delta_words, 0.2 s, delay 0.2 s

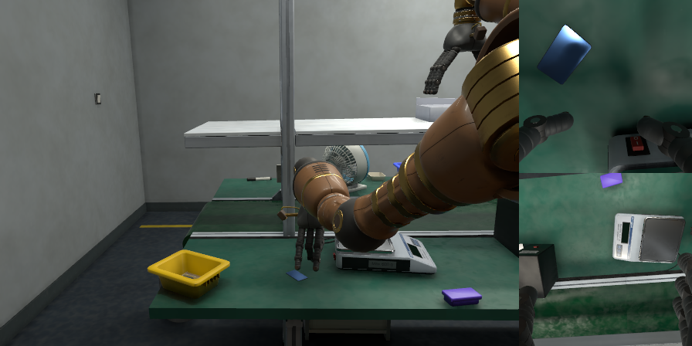R 497 9 984, 0 100 0, -100 0 4, 126, tips 0 -75 145, 23 74 147, 0 74 147, -23 74 147. L 145 448 994, 10 99 -4, 37 0 93, 55, tips 0 37 134, 23 -102 129, 0 -36 135, -23 -100 131. Camera 495, 0 21 98, 100 2 0

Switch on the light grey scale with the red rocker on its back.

R right 0 L right 17 down 3 away 4 tipnear 1 ccw 4 tipright 2 open 1t500500500i500500500m500500500r500496496
